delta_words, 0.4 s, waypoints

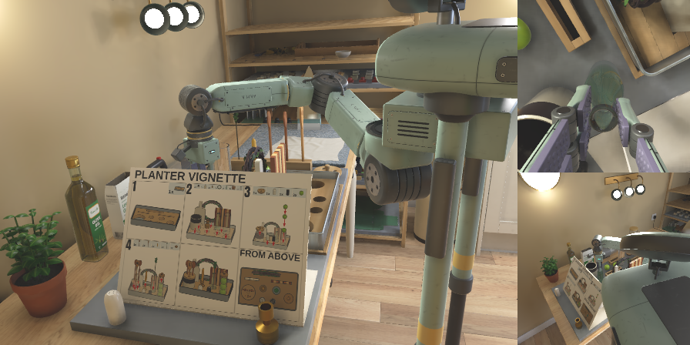R -169 459 1048, 0 100 0, 70 0 -71, 24. Base. Camera 625, -3 37 93, 100 7 0

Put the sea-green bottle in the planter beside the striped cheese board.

R right 26 up 123 near 12 cw 5 close 12 B500500500
